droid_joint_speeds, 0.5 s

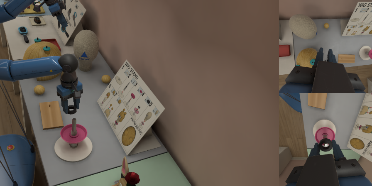R joints 10 2 104 0 -103 -129, 453 -279 981, 6 -1 -100, 87 50 4, 44. L joints 1 -8 140 0 -106 0, 429 220 1133, 45 0 -89, 1 -100 0, 18. Torso joints 845. Base. Camera 424 -1249 1826, 25 76 -60, 97 -20 15

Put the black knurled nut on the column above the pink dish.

[0.10, 0.12, -0.22, 0.01, 0.00, -1.01, 0.64, 0.00, 0.00, 0.00, 0.00, 0.00, 0.00, 0.81, 0.000, 0.000, 0.000, 0.000]
